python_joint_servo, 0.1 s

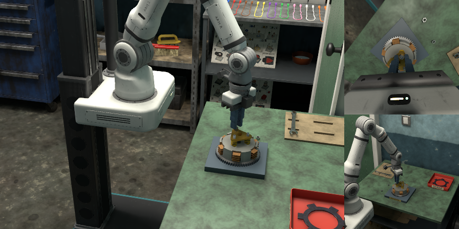R joints 20 22 125 0 33 16, 451 -140 122, -1 0 -100, 58 81 -1, 16. Torso joints 509. Base. Camera 555 -1464 890, -20 85 -49, 97 24 1
arm.servo_j([0.342, 0.382, 2.185, -0.006, 0.580, 0.284])
arm.gripper.move(0.016)
torso.move(0.509)
base.move(0.000, 0.000, 0.000)

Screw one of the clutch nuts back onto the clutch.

arm.servo_j([0.343, 0.384, 2.183, 0.000, 0.584, -0.220])
